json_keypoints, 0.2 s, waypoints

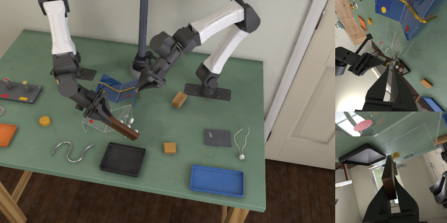R 378 -23 112, 12 87 -48, -97 21 14, 15. L 240 45 150, 58 -53 -62, -3 75 -66, 11. Camera 1070 277 1012, -65 -9 -76, -17 98 3
{"right": {"points": [363.2, -127.4, 170.2, 395.0, -26.9, 110.0, 360.8, -19.4, 114.9]}, "left": {"points": [170.5, 108.4, 225.0, 239.6, 56.9, 140.1, 240.6, 33.7, 160.7]}}

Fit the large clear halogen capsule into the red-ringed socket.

{"right": {"points": [364.1, -155.2, 184.3, 380.5, -52.6, 123.0, 355.4, -50.0, 125.9]}, "left": {"points": [152.2, 91.2, 231.5, 219.9, 29.6, 153.1, 221.4, 15.4, 168.5]}}
